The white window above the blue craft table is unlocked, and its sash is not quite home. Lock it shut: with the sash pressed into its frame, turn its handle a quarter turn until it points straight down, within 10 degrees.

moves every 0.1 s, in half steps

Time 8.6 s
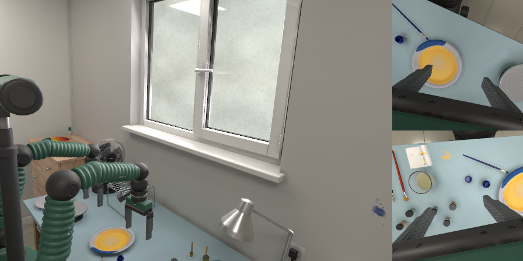C512 R450667490500600500418500558110e407587425 L379667550500600500418500558110e332588488

R498498499 L498498499
R498496499 L498496499
R498490499e502494501 L498490499e502494501
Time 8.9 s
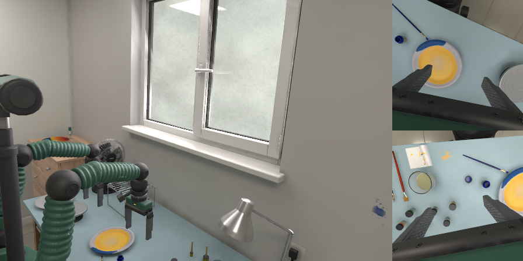C512 R450667490500600500418500557110e407587425 L378666550500600500418500558110e332588488

R498482499e502486501 L500482497e502486501
R500476497e502478501 L500476497e502478501
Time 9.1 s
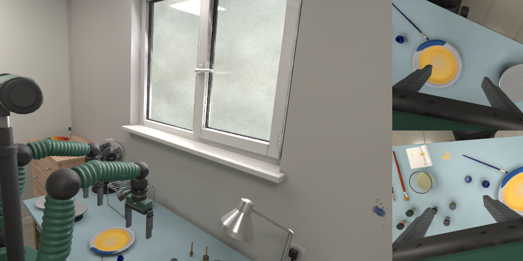C512 R450665490500600500418500558110e407586425 L379665550500600500418500558110e332587487

R500472497e502472501 L498470499e502472501
R498464499e502466501 L498464499e502466501
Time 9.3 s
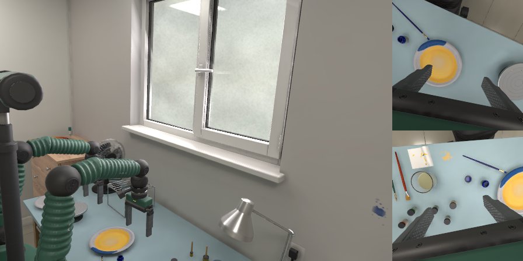C512 R450662490500600500418500558110e407583425 L379662550500600500418500558110e332584487

R498458499e500460500 L498458499e502460501
R498452499e500458500 L498452499e502458501
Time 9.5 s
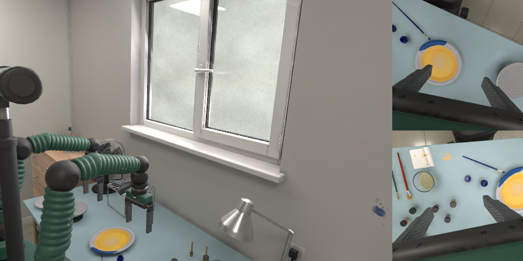C512 R450658490500600500418500558110e407579425 L379658550500600500418500558110e332580487

R498446499e500458500 L498446499e499458502
R498446499e500458500 L498446499e499458502
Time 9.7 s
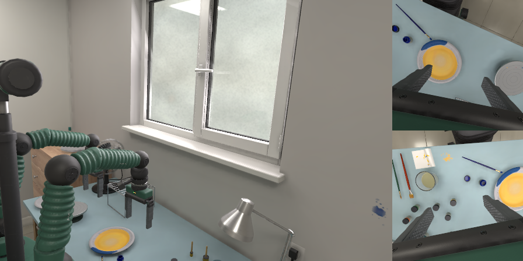C512 R450653490500600500418500558110e407574425 L379652550500600500418500558110e332576487

R498452499e500458500 L498452499e502458501
R498454499e502458501 L500456497e502458501
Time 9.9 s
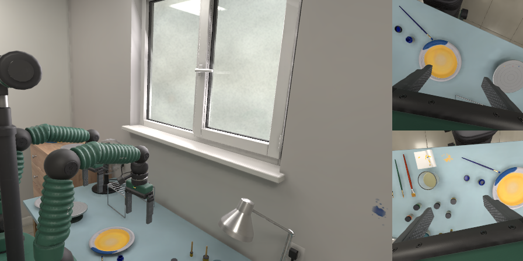C512 R450647490500600500418500558110e407570425 L378647550500600500418500557110e332571487

R498456499e502458501 L500456497e502458501
R498456499e500458503 L498456499e502458501
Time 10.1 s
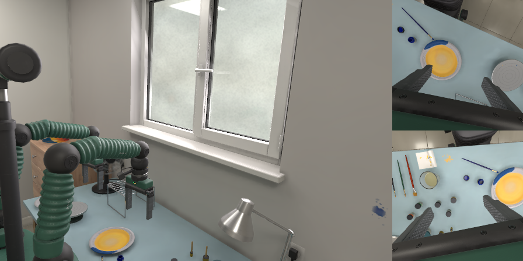C512 R450643490500600500418500558110e407565425 L379643550500600500418500557110e332567487

R500456497e499458502 L498454499e502458501
R498456499e500458500 L498456499e502458501
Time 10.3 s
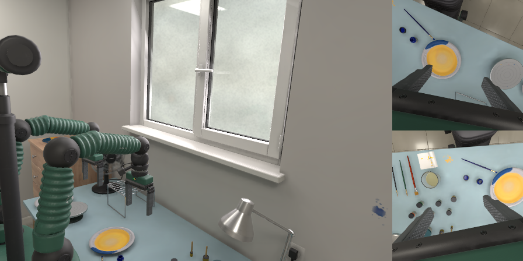C512 R450639490500600500418500557110e407561425 L379638550500600500418500558110e332562487

R498456499e500458500 L500456497e500458500
R500456497e502458501 L500458497e500458500
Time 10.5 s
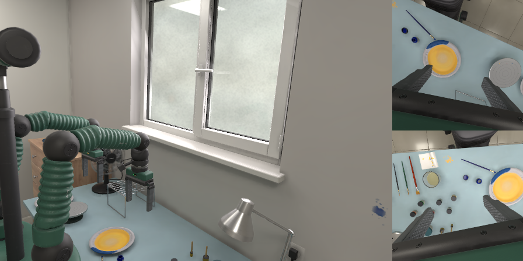C512 R450634490500600500418500557110e407556425 L379634550500600500418500558110e332558487

R500458497e502458501 L498458499e502458501
R500454497e502458501 L498454499e502458501
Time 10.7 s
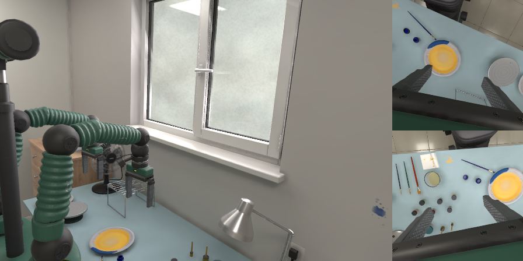C512 R450630490500600500418500558110e407552425 L379630550500600500418500558110e332553487

R498454499e500458500 L498454499e500458500
R498456499e500458500 L498456499e500458500
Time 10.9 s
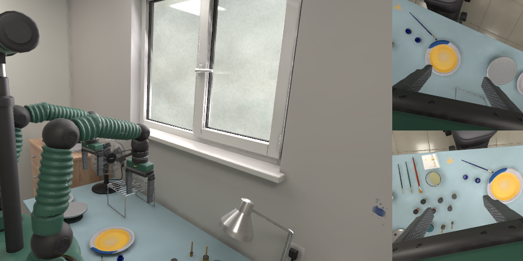C512 R450625490500600500418500558110e407547425 L379625550500600500418500558110e332549487

R497458497e502458501 L497458497e500458500
R498454499e502458501 L497454497e500458500
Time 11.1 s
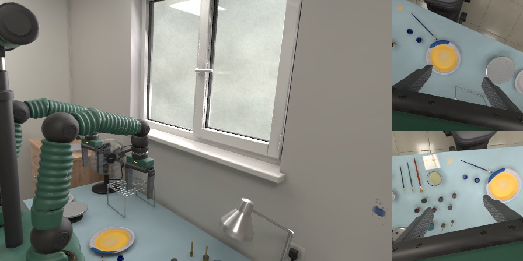C512 R450621490500600500418500557110e407543425 L379621550500600500418500558110e332544487

R498454499e502458501 L498452499e502458501
R498456499e500458503 L500454497e500458503
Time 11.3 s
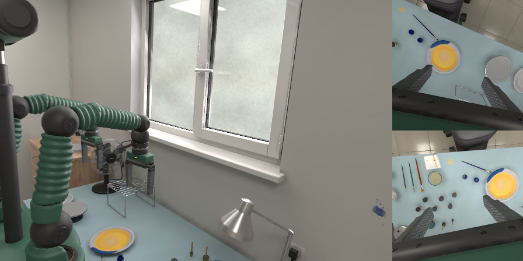C512 R450616490500600500418500557110e407538425 L378616550500600500418500558110e332540487

R500456497e500458503 L500458497e500458503
R498456499e502458501 L498458499e502458501
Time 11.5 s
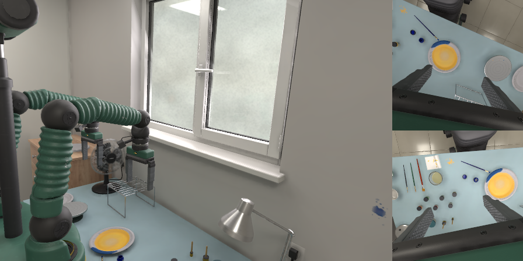C512 R450612490500600500418500557110e407534425 L379612550500600500418500558110e332535487

R498454499e500458500 L498454499e502458501
R498456499e500458500 L498454499e502458501
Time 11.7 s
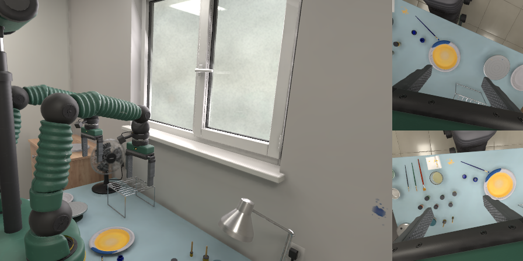C512 R450609490500600500418500558110e407529425 L379609550500600500418500557110e332531487

R497456497e500458500 L498456499e502458501
R497456497e502458501 L500456497e502458501
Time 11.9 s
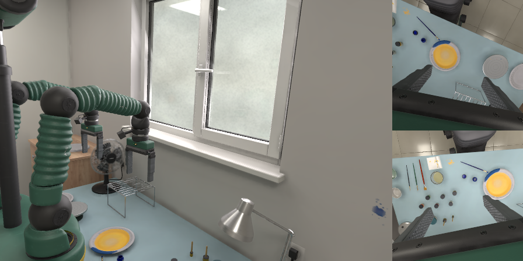C512 R450603490500600500418500558110e407525425 L379603550500600500418500558110e332526487

R500454497e502458501 L500454497e500458500
R500456497e502458501 L497456497e500458500
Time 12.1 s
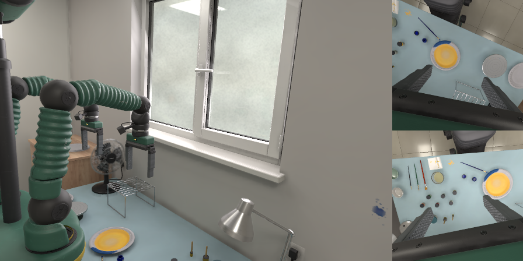C512 R450598490500600500418500557110e407521425 L379598550500600500418500558110e332522487

R498456499e502458501 L497456497e502458501
R498456499e500458503 L498456499e502458501
